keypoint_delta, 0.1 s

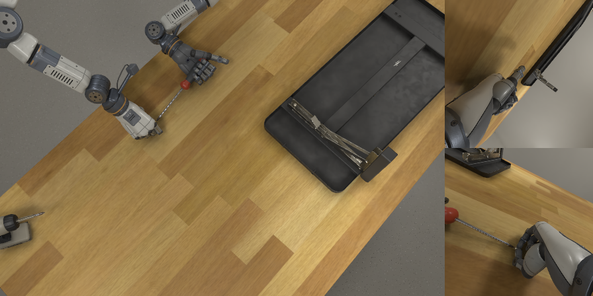R -242 1210 496, 20 96 18, 68 0 -73, 0, tips 18 37 105, 19 52 107, 7 45 64, -10 42 58, -22 41 52. L -59 1116 623, 58 -43 -69, -51 -86 11, 0, tips 66 -95 80, 22 -36 65, 5 -33 66, -12 -32 66, -28 -38 70. Camera 1205, -3 94 33, 100 3 0

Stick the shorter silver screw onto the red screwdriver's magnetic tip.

R500501500500500500500500500t500503499i500497499m500500500r500500500l500500500 L499500498499500500499500500t498499500i500497494m500496493r501499496l500499499
